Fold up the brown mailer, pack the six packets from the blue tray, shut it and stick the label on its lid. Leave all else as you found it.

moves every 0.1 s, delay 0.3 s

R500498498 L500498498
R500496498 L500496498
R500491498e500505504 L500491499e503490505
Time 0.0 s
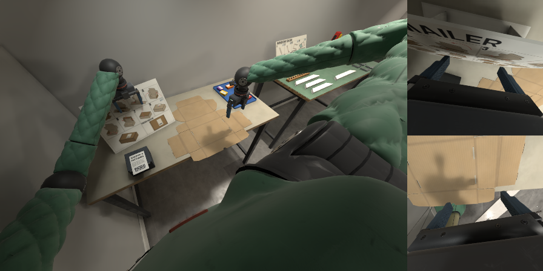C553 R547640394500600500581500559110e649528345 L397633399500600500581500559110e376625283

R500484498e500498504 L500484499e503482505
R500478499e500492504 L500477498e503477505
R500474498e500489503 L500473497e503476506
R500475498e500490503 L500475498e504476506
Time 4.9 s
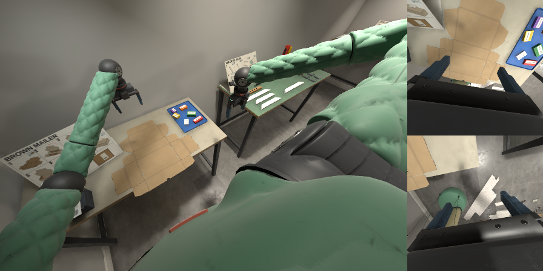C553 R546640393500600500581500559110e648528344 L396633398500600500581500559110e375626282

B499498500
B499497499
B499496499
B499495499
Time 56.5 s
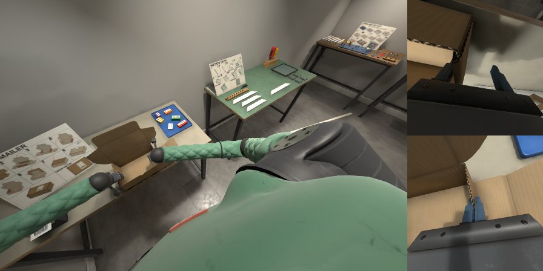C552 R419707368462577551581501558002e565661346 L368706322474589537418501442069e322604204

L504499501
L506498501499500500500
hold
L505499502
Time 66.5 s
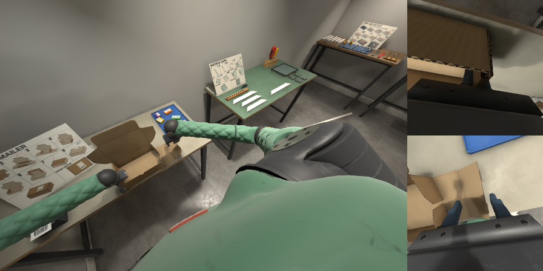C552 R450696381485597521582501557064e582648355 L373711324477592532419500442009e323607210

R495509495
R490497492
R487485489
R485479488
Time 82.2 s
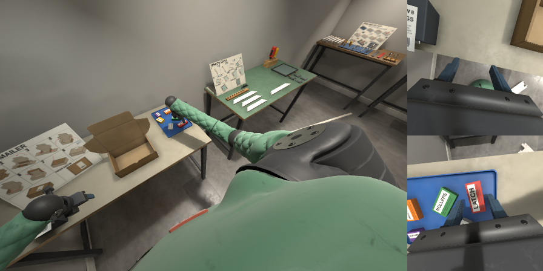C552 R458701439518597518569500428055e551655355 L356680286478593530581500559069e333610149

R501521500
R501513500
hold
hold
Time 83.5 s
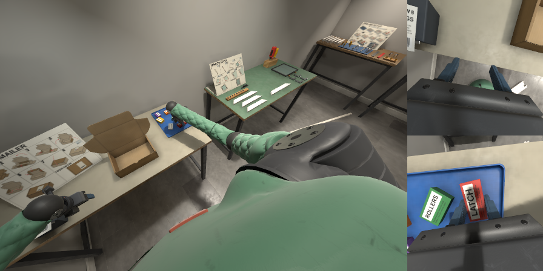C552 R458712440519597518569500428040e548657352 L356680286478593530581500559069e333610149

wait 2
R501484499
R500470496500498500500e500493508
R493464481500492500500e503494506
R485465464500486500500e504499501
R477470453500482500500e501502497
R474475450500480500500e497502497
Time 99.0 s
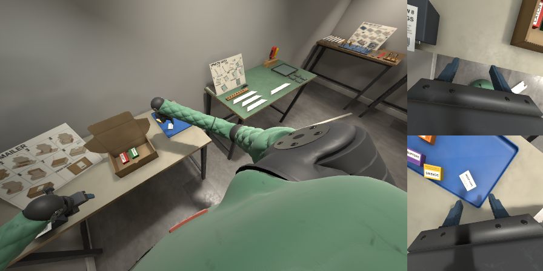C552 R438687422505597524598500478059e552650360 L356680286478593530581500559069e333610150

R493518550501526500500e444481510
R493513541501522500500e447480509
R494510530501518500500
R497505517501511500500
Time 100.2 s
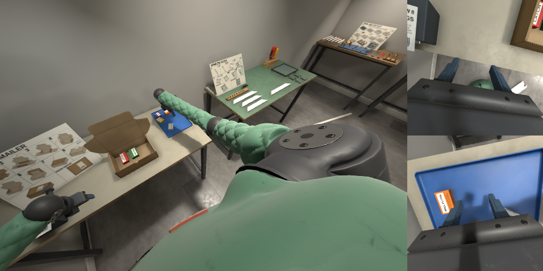C552 R437700459520597517564500423059e521640366 L357680286478593530581500559069e333610149

R501499499
hold
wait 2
B502500500
B507500500
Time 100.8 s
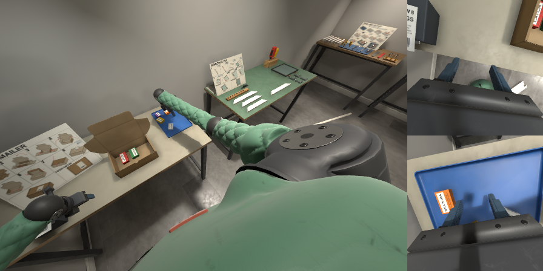C552 R437701459520597517564500423059e521640366 L357680286478593530581500559069e333610149

B513500500
B519500500
B524500500
B527500500
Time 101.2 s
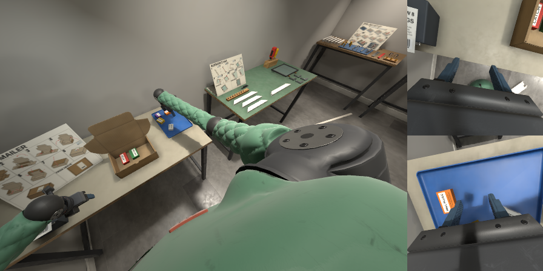C552 R436700460520597517564500423059e520640366 L356680286478593530581500559069e333610150

B527500500
B525500500
B521500500
B515500500
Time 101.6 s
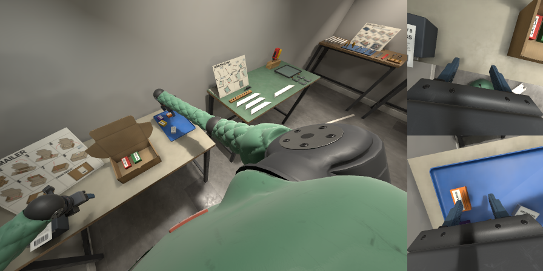C552 R436701460520597516564500423059e521640364 L357681286478593530581500559069e334610148

B508500500
hold
hold
hold
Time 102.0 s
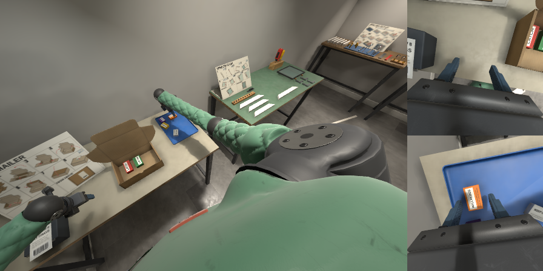C553 R437701458520597516564500423059e523641364 L357680285478593530581500559069e334610147

hold
hold
hold
hold
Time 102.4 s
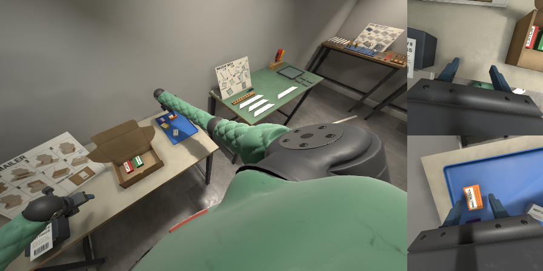C552 R437700459520597517564500423059e521641366 L357680286478593530581500559069e333610149

hold
R499508500
R496519502
R496524502
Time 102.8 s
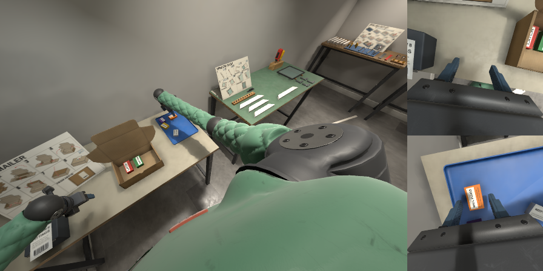C552 R437701459520597517564500423059e521640365 L357680286478593530581500559069e333610149

R499522501
R501513499
hold
hold
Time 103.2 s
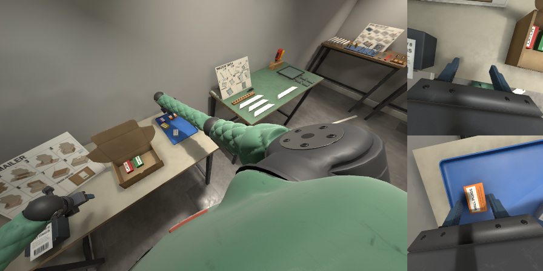C552 R435709461520597516564500423059e516640365 L357680286478593530581500559069e333610149

hold
R502499500500500501473
R501499500
hold
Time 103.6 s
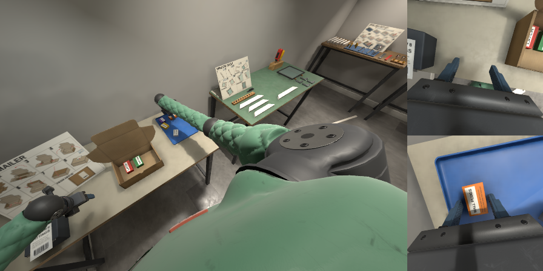C552 R435711460520597517564500423059e516641364 L357680286478593530581500559069e333610149

hold
hold
hold
R502484499
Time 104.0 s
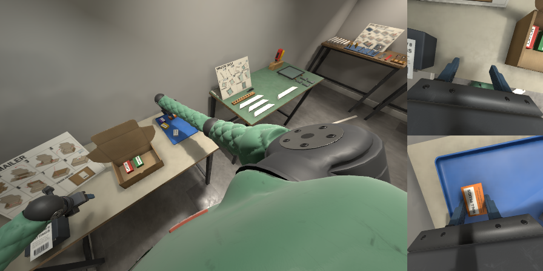C552 R435711460520597517564500423041e516641364 L357680286478593530581500559069e333610149

R503469496500498500500
R508463482500489500500
R513463466500479500500e542512500
R517467455500473500500e551512498
R518471449499471500500e549510496 L502498500
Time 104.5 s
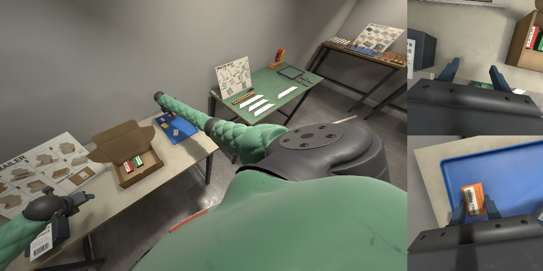C552 R435705460519597517565500424041e519641364 L357680286478593530581500559069e333610149

R516476445499472500500e545508495
R514478445499473499500
R511481444499475499500
R509483442499476500500
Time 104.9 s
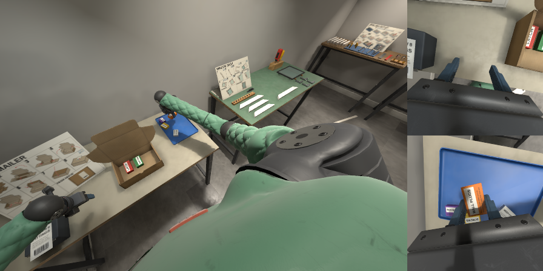C552 R441691442511596524588501453041e543647363 L357680286478593530581500559069e333610149

R506486441499478500500
R501489440499480500500e517501496
R494493439499481500500
R487496440499482500500
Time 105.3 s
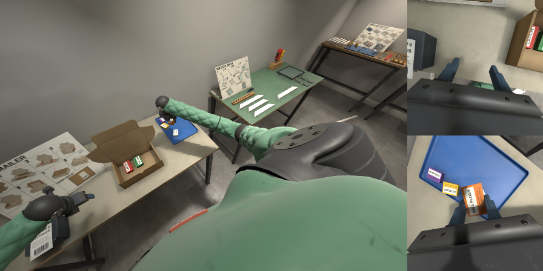C552 R445682417502596527599501490041e561649360 L356680286478593530581500559069e333610150

R478501441499482499500
R471504445499483500500
R463506450499484500500e468509495
R458508457500485500500e462507496
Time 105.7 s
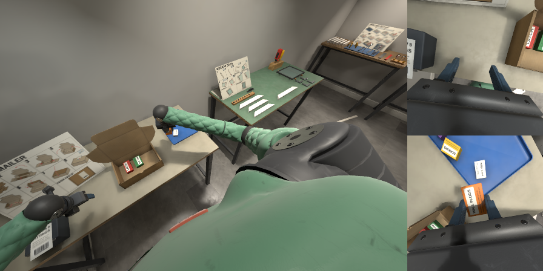C552 R441679391495596526598501518041e567651357 L356680286478593530581500559069e332610150

R453510462500485500500e456507496
R452514468500485501500e455506495
R459527481500488501500
R468540494500492501500
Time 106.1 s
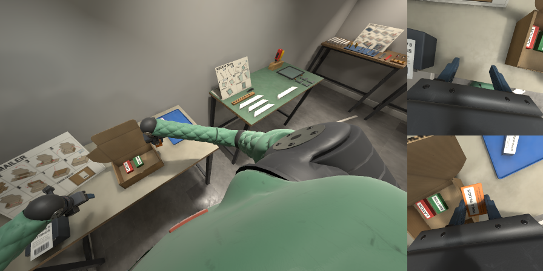C552 R426682370489597524591500542041e555655355 L356681286478593530581500559069e333610150

R480547504500496501500
R490544509
R496536509
R499525508e493501497
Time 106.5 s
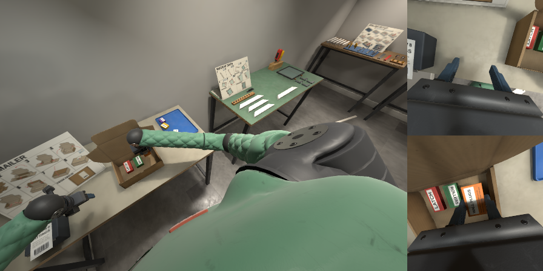C552 R407694362486597521582500557041e541658352 L357680286478593530581500559069e333610150

R500513504
hold
hold
hold
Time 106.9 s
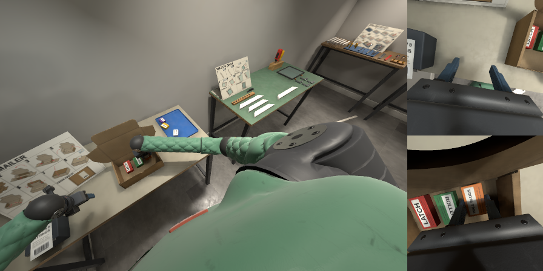C552 R403711365485597521581500558041e538660348 L357680286478593530581500559069e333610150

R502499500500500500515
R501499500500500500514
hold
R501498500
R502497500
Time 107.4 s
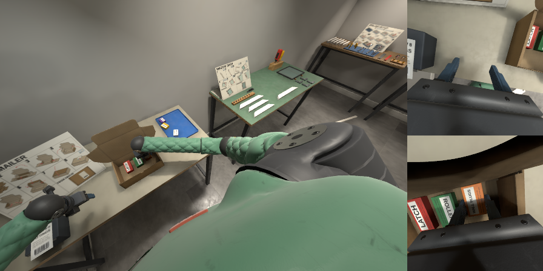C552 R403712366485596521581500558041e538660348 L357681286478593530581500559069e333610150

R502495500
R504480496
R509456490
R517442492500499500500
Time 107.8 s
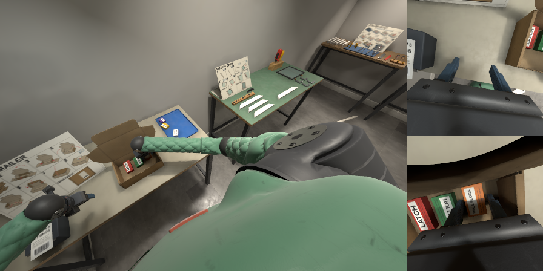C552 R403712366485596521581500558055e538660348 L357681286478593530581500559069e333610150

R528444502e515486519
R537457517499497500500e527482522
R545475534499496500500e539481521
R549488544500495499500
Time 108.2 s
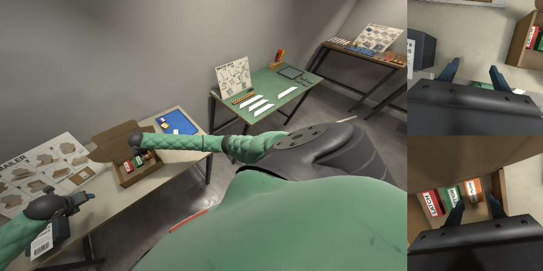C552 R407696363484596522581500558055e541658351 L357681286478593530581500559069e333610150

R550492548500494499500
R543494549500494500500
R537496555500493500500
R521502559500494500500
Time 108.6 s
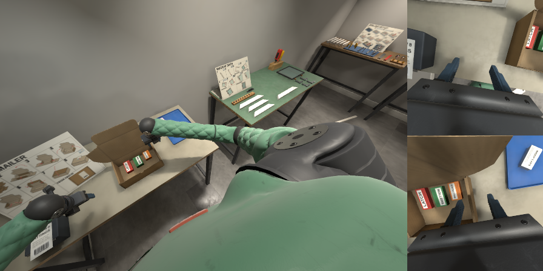C552 R425683375484597520578500563055e559650360 L357680286478593530581500559069e333610150

R500509560500495500500
R483515559e470492513
R472518558
R469518554
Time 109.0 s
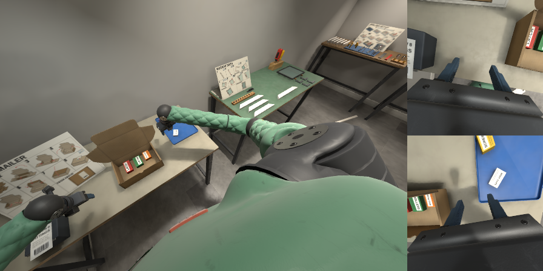C552 R439683398482597518571500570055e572641365 L356680286478593530581500559069e332610150

R468519553501502501500
R470518550501503501500
R473516545501503500500
R478512539
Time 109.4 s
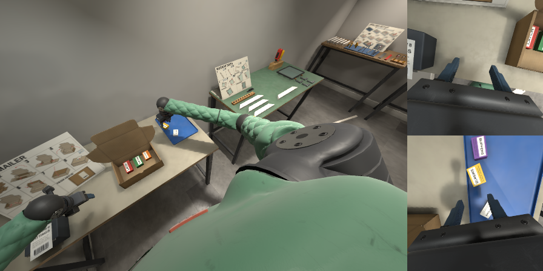C552 R429691424482597517570500572055e558638370 L356680286478593530581500559069e333610150

R484509528501502500500
R490505518
R496502507
hold
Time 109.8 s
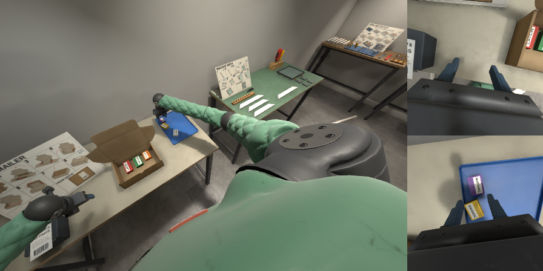C552 R418699444482597518572500569055e538636372 L357680286478593530581500559069e333610149

hold
R501498499
hold
R500501499
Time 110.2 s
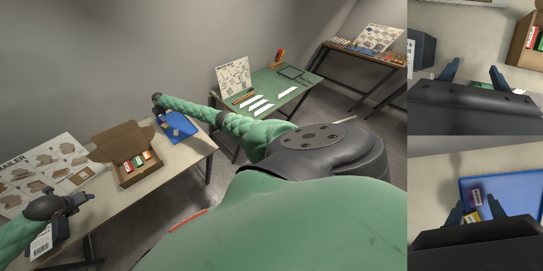C552 R415701449483597519573500568055e533635372 L357680286478593530581500559069e333610149

R499510499500499500500
R498519499500498500500
R499520499
R500515498e486501497
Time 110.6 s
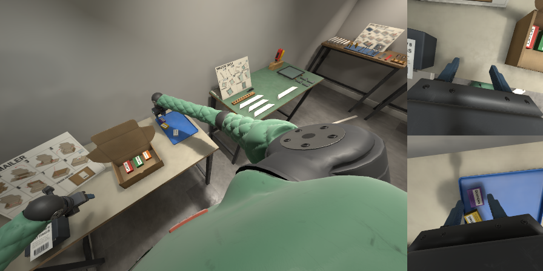C552 R415701449482597519573500568055e532635372 L357680286478593530581500559069e333610149

R502507499e490498499
hold
hold
hold
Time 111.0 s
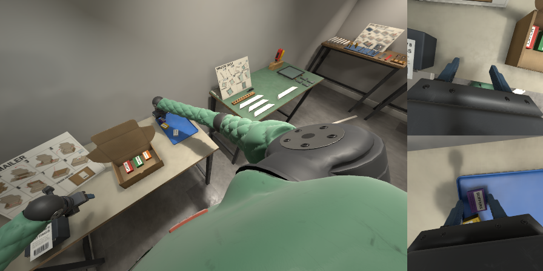C552 R414709449482597518572500570055e530637370 L357680286478593530581500559069e333610149

R501498500500500501472
hold
R501499499500500500500
R501499499
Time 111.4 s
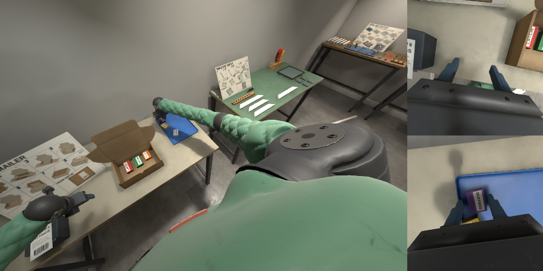C552 R414710449482597519572500570055e530637370 L357680286478593530581500559069e333610149

hold
hold
R502484500
R505469496
R516464482
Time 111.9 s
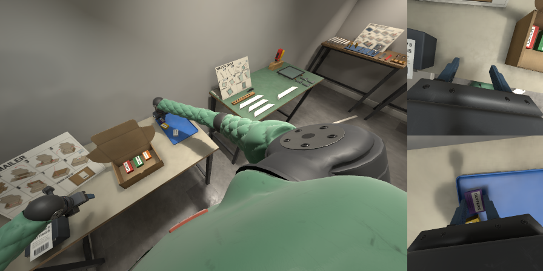C552 R414710449482597519572500570037e530637370 L357680286478593530581500559069e333610149

R529466465
R537472455
R537477451e546504497
R534481448499499500500e541502496
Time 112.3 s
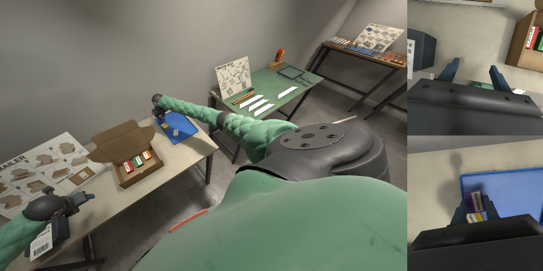C552 R417700445482597519572500570037e537636371 L357680286478593530581500559069e334610149

R531481444
R525483441
R519484439499499500500
R510486437
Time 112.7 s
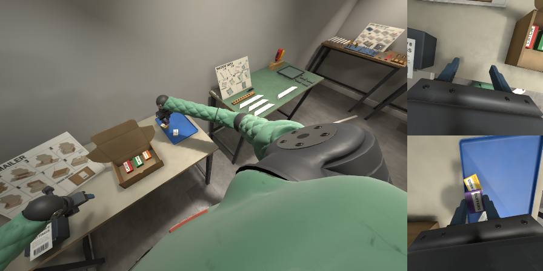C552 R431689425481596519571500570037e560638370 L356680286478593530581500559069e332610149

R502488436
R492491435
R483494436500501499500e476516490
R474498439e465518490
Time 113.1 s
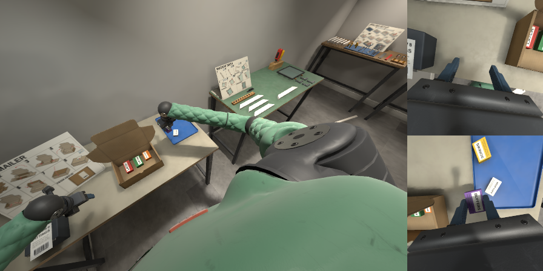C552 R438682399481596519571500571037e572640365 L356680286478593530581500559069e333610150

R467499442499502500500e457521487
R464501448499503500500
R460502448500504500500
R458503451500504501500
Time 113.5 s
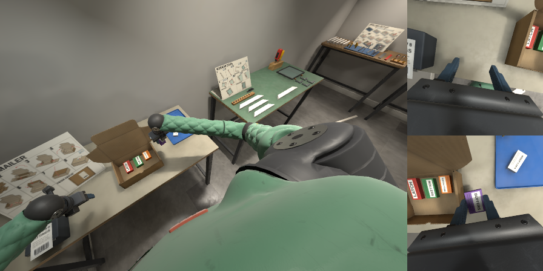C552 R430680372482596519571499570037e565647361 L356680286478593530581500559069e332610150

R456503453500505501500
R455504455500505500500e443513478
R455508457500505500500e444510477
R461522464500505500500e456511474
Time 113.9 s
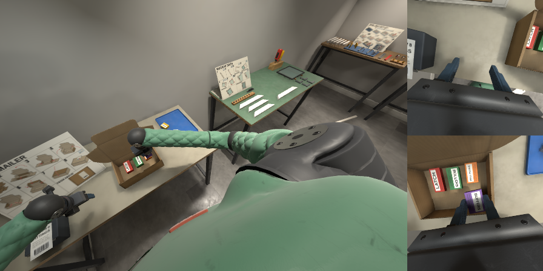C552 R413681350483597519575500566037e545657353 L356680286478593530581500559069e333610150

R471536473500504501500e471512474
R485544485e488511480
R497547495e500509486
R501540503e502505492
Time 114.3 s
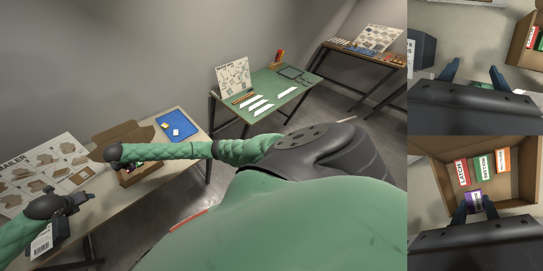C552 R394687333485597521580499560037e523662343 L357680287478593530581500559069e334611151

R500528505
R500515503
hold
hold
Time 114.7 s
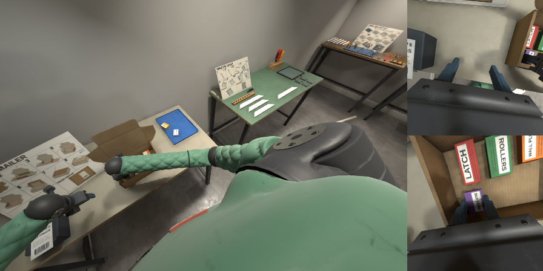C552 R389706329485597521581500558037e522666337 L357680287478593530581500559069e334611151

hold
R501498501500500500524
hold
hold
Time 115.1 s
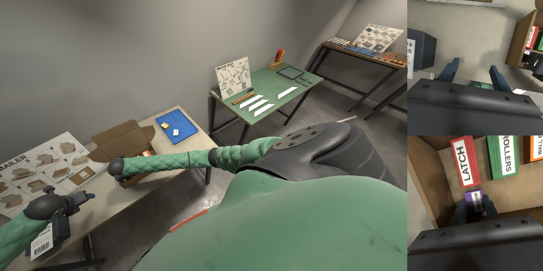C552 R389710330485597521581500559037e522667336 L357680287478593530581500559069e333611151

R502499499
hold
R501496500
R501489500
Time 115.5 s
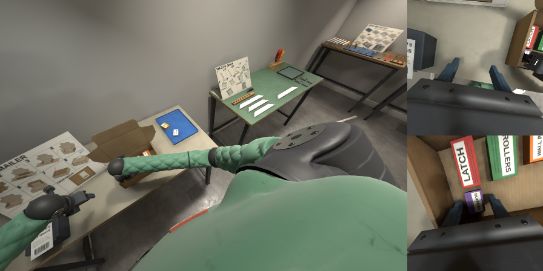C552 R388710330485597521581500559061e522667336 L357680287478593530581500559069e333611151

R502467499
R505446500e490490513
R513442511500498500500
R523454526500495500500
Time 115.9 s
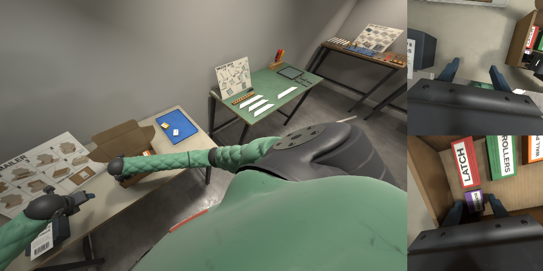C552 R389708330485597521581500559061e522667336 L357680287478593530581500559069e333611151

R534473540500492500500
R540492549500491500500
R543500551500491500500e545481529
R544500552500491500500
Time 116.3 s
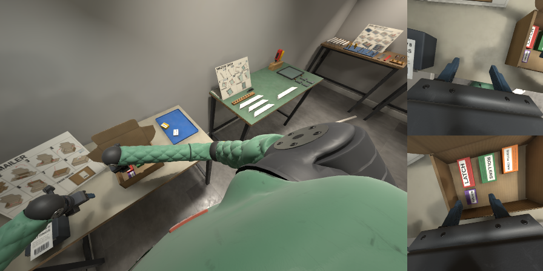C552 R394687335484597520579500562061e525662345 L357680287478593530581500559069e334611151

R543499549500491500500
R544500548500492500500
R545500550500493500500
R543501551500494500500
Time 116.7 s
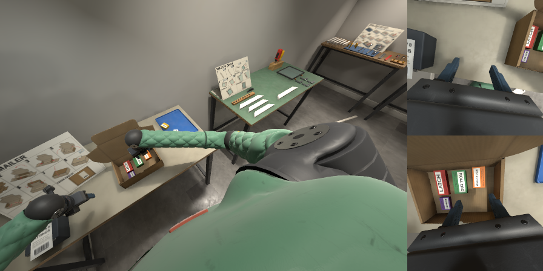C552 R411685356481596518570500572061e546654356 L357680286478593530581500559069e333611150

R538503554500495500500e533477515
R530505557500496500500e523478514
R518509560500497500500
R506512563500498500500
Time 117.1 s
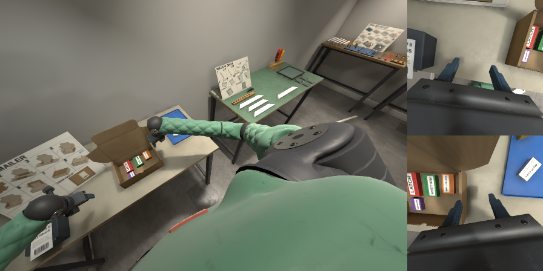C552 R430686378479596516561500579061e567645363 L356680286478593530581500559069e333610150

R492515562500498500500
R480517557
R474517549
R472515541501500500500
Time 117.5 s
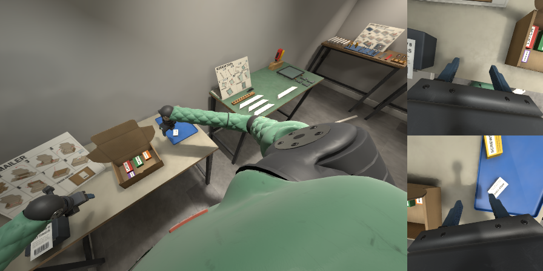C552 R438690404478597514557501582061e573638367 L356680286478593530581500559069e332610150

R477511529
R484507520
R492503510
hold
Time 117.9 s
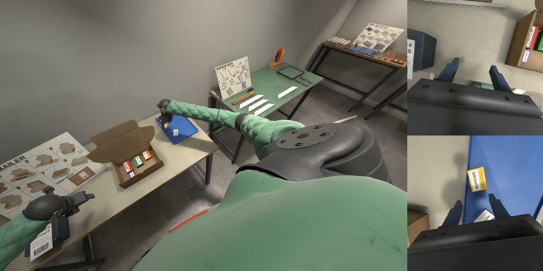C552 R429698426479597514556501583061e558638370 L356681286478593530581500559069e333610149

R501499499
hold
hold
hold
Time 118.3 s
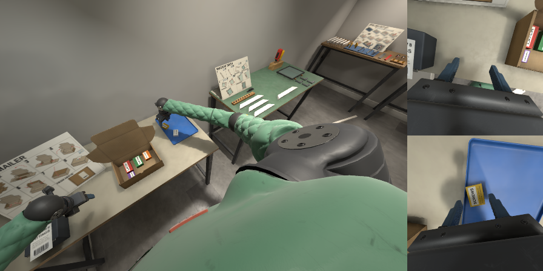C552 R424700432479597514556500583061e551637371 L357680286478593530581500559069e333610149

R498510501500499500500
R496520501
R497521500
R500515500e489503498
